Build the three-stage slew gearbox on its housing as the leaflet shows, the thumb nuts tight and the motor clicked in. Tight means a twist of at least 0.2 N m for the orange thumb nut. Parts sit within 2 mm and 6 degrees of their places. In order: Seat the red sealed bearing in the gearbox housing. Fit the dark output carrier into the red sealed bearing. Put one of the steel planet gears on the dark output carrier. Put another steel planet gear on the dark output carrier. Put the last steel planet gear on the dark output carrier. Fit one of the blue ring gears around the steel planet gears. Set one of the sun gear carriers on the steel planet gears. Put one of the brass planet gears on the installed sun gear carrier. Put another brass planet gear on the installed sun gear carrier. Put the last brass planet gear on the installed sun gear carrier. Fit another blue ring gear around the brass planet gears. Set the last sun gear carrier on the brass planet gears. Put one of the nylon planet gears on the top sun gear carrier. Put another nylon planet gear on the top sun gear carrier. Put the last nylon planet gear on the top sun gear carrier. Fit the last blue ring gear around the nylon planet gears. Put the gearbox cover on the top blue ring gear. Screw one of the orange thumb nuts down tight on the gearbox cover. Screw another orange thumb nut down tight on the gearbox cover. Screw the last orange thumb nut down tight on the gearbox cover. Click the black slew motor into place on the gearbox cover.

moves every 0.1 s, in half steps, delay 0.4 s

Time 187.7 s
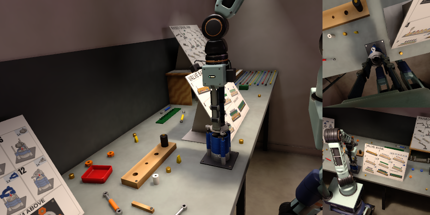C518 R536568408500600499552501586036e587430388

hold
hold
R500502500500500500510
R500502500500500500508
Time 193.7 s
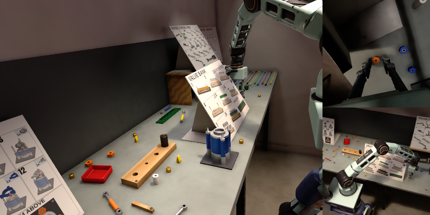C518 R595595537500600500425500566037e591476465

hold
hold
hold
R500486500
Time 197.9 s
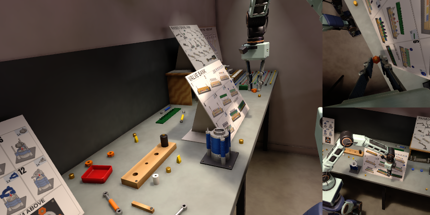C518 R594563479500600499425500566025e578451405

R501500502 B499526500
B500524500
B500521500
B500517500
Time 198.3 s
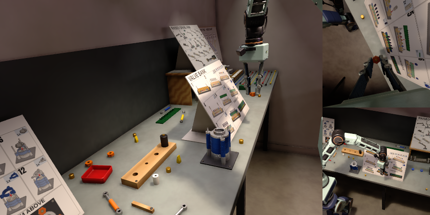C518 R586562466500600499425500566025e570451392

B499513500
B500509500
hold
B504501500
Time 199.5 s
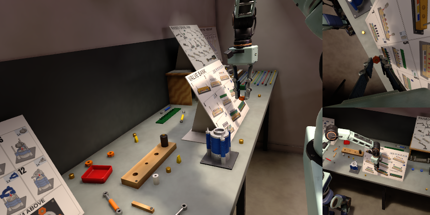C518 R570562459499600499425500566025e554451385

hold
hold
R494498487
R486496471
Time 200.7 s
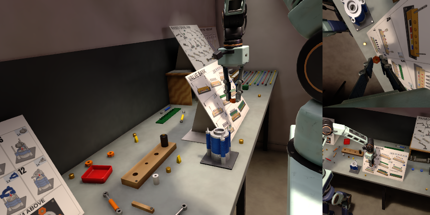C518 R559560446499600500425499566025e549441375

R464516423
R475530445
R486534471
R496528490
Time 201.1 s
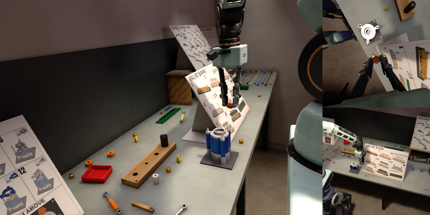C518 R550558425500600500425500566025e549433358

R500516500
R499508503
hold
R500500500
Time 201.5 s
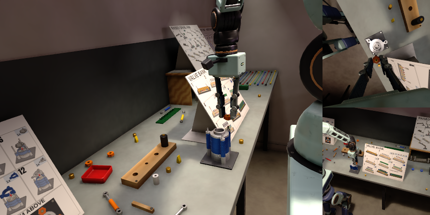C518 R544564412500600499425500566025e549431353

hold
hold
hold
hold
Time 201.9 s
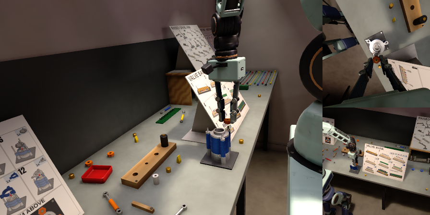C518 R544566412500600499425500566025e548432355

hold
hold
R501500502
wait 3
R502502499
hold
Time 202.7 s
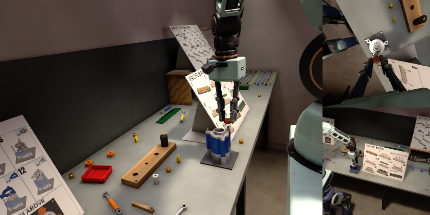C518 R544566413500600499425500566025e549432355

R500506500
R500512500
R500514500
R500512500
R500514500
R500516500
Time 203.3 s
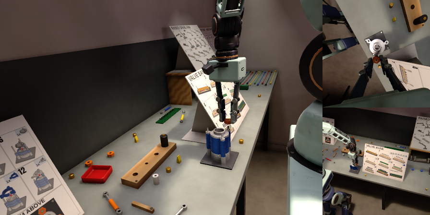C518 R544567413500600499425500566025e548432355

hold
R501504502
hold
hold
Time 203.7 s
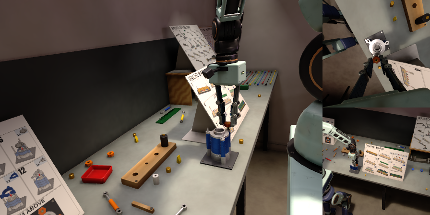C518 R544570413500600499425500566025e547433357

R501504502500546500500e481504500
R501504502500592500500
R501504502499610498500
R501504502501612497500
R503502501501614497500
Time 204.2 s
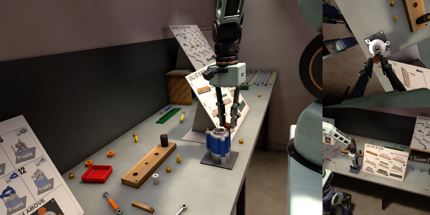C518 R544570412500600499425501566025e547433358

R503502501501614497500
R503502501499612498500
R503502501501612497500
R503502501501614497500e459512495
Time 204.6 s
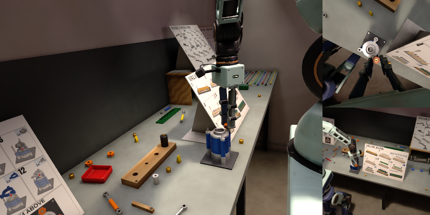C518 R544570412499600499489501599025e542434357

R503502501501612497500
R503502501501612497500
R503502501501612497500
R503500501501612497500e450522491
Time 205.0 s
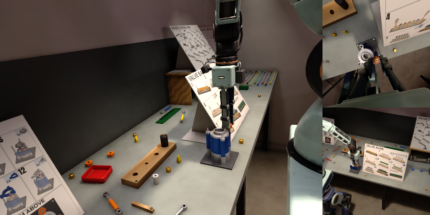C518 R544571412499600498566502575025e536435356

R504500500501612497500
R504500500501612497500
R504500500501612497500
R504500500500612496500e436536493
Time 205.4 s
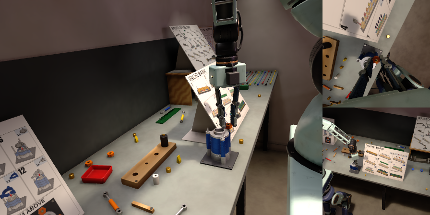C518 R544571413499600498600501501025e528438355

R504500500500612496500
R504500500500614496500
R504500500501612497500
R504500500501614497500e441550497
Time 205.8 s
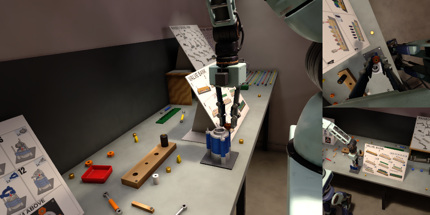C518 R544571413498600499568500427025e518443354

R504500500501614497500
R504500500500614496500
R504500500500614496500
R504500500501612497500
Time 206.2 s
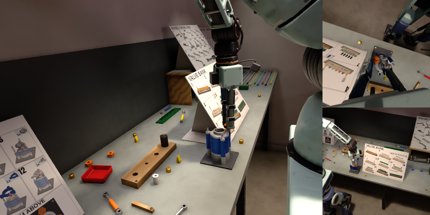C518 R544571413498600499493499400025e507451352

R504500500501606497500e461550498
R504500500501568497500
R504500500501524497500
hold
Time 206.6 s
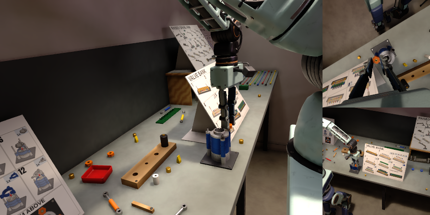C518 R544571413499600498421498439025e496461352

hold
R504500500501502497510
R504500500501502497508
hold
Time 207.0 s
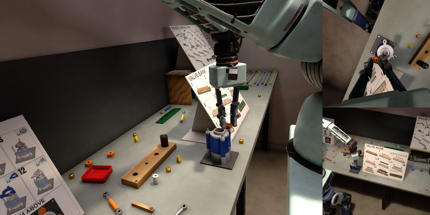C518 R544571413498600498401498484025e492467352

hold
R500500500499474498500
R500500500498430501500
R500500500498400501500e531458500
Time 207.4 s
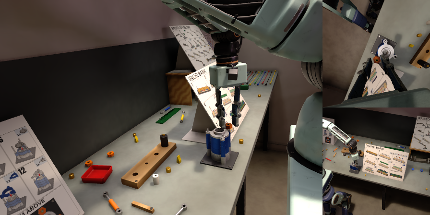C518 R544571413499600499401499485033e492467352

R501500502500390500500
R500500500500388500500
R500500500498388501500e542456500
R500500500498390501500
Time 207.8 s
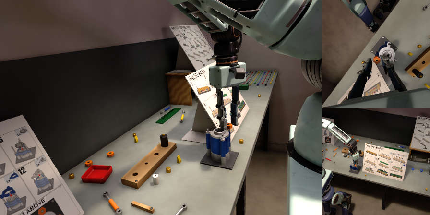C518 R544571413499600498412499453033e494464352

R498498501498390501500
R500498500498390501500e547460504
R500500500499390503500
R498500501499390503500
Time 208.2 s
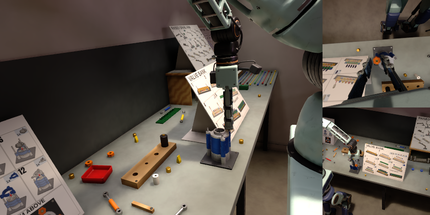C518 R545571413500600498475498403033e502455352

R500498500498390501500e549470503
R500498500500390500500
R497500499500390500500
R500500500498390501500e543480509
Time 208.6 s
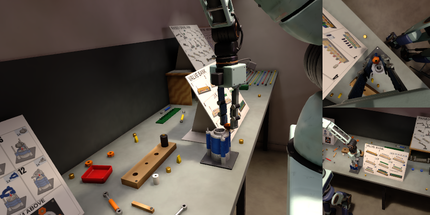C518 R544571413499600498555499417033e513446353

R500500500498388501500
R500500500498388501500
R500500500498390501500
R498500501499390503500e534490505
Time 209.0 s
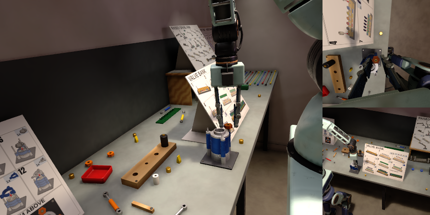C518 R544571413500600499599500484033e524440354

R498500501499388503500
R499500498500390500500
R500500500500388500500
R500500500499388503500
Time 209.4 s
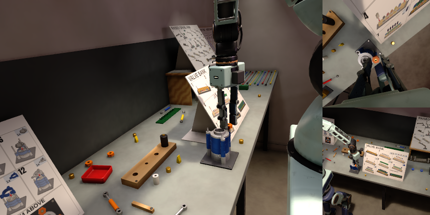C518 R544571413500600498578501563033e533436356

R500500500499390503500
R500500500501390502500e518496503
R499500498500388500500
R499500498500414500500
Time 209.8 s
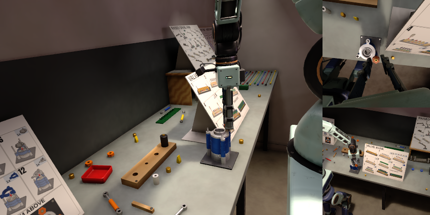C518 R544570413500600499506501600033e540434357

R501500502500460500500
R500500500
R500500500500500500500
R500500500
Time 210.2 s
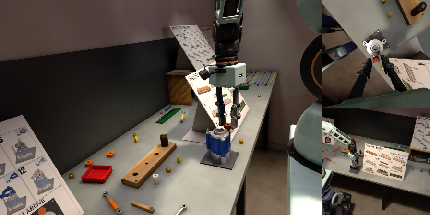C518 R544570412500600499432501573033e545433358

hold
R500500500500500500477
hold
hold
hold
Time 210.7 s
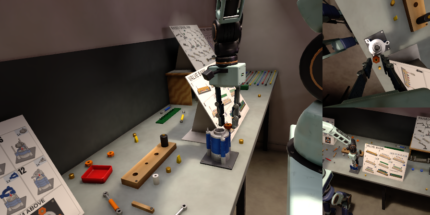C518 R544570413500600499425501566033e546433358

hold
hold
R500500500500524500500
R500500500500568500500
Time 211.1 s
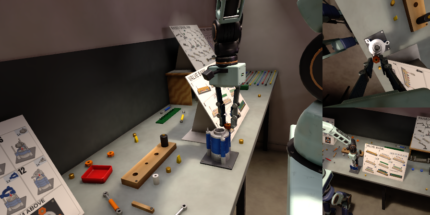C518 R544570413500600499425501566025e546433358

R500500500500598500500
R500500500500606500500
R500500500499606498500
R500500500501608497500
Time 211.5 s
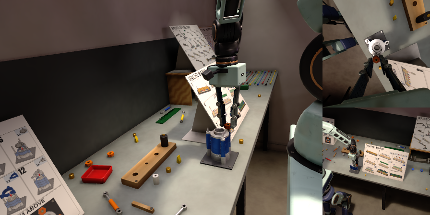C518 R544570413500600499429501571024e546433358

R500500500501608497500e465508493
R501500502500610500500
R501500502502608499500
R501500502501608497500
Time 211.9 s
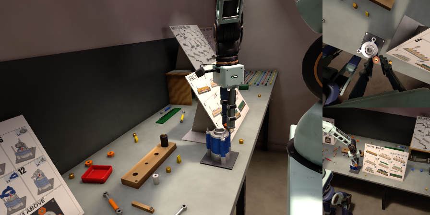C518 R544570412499600498498502600024e542434357

R501500502501606497500
R501500502501606497500e457516491
R501500502501606497500
R501500502501608497500
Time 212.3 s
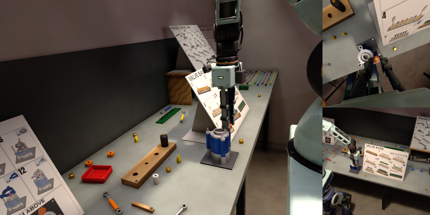C518 R544571412499600499571502570024e535435356

R501500502501608497500
R501500502501606497500e445526492
R501500502501608497500
R501498502501608497500
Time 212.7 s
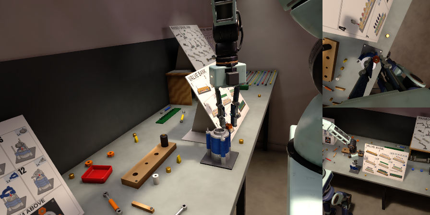C518 R544571412499600498600501497024e527439355

R501500502500608496500
R503500501500608496500e440542495
R503500501501606497500
R503500501501608497500
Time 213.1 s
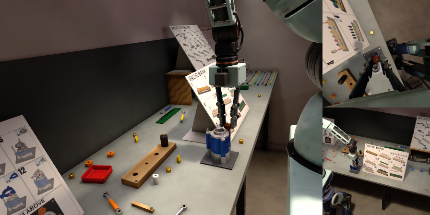C518 R544571412498600498567500426024e517444353

R503500501501608497500e447548495
R503500501502606496500
R503500501502608496500
R503500501501610497500
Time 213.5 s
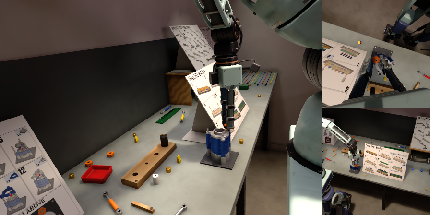C518 R544571413499600498493498400024e506451353

R502500499501584497500
R502500499501540497500
hold
hold
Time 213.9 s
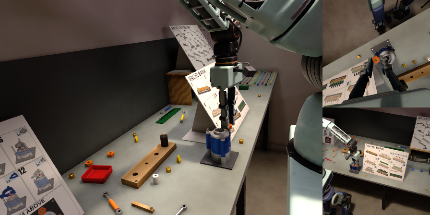C518 R544571413499600499423498436024e496461352

hold
hold
R502500499499500498510
R502500499499500498508
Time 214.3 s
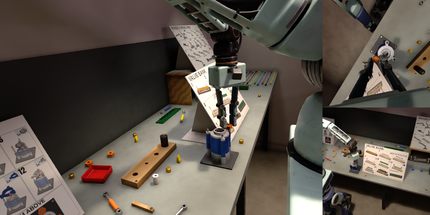C518 R544571413499600499405499470024e493465352

hold
hold
R500500500500476500500e502496499
R500500500500432500500
R500500500498402501500
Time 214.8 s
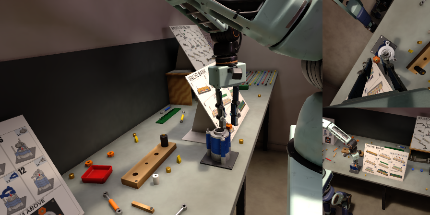C518 R544571413499600498405499470032e493465352

R500500500498392501500e539456502
R499500503499392503500
R500500500499392503500
R500500500500392500500e543460501
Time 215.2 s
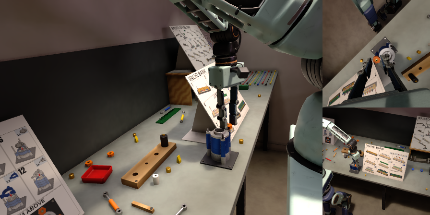C518 R544571413500600499420499441032e494463352

R500498500500392500500
R500498500498392501500
R501500502498392501500e550466504
R501500502498392501500
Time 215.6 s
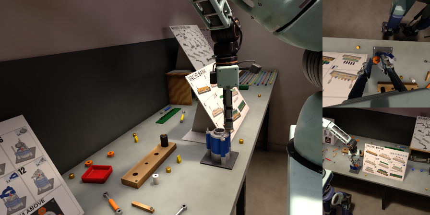C518 R544571413499600498487498401032e504453353

R500498500499392503500e547472504
R500498500499392503500
R499500498500394500500
R498500501500392500500
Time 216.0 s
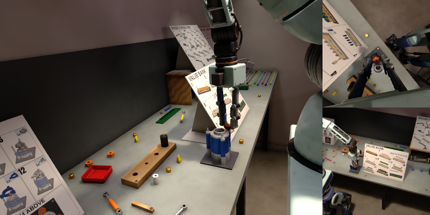C518 R544571413500600498563499422032e514445353

R500500500498392501500
R500500500498392501500
R500500500498392501500e534488505
R500500500499392503500
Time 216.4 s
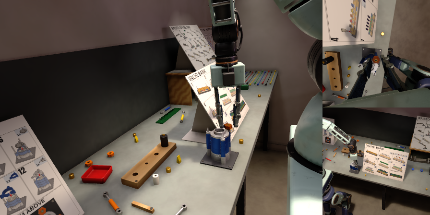C518 R544571413500600499600500492032e524439354

R500500500499392503500
R500500500500394500500
R499500498500394500500e523494502
R499500498498392501500
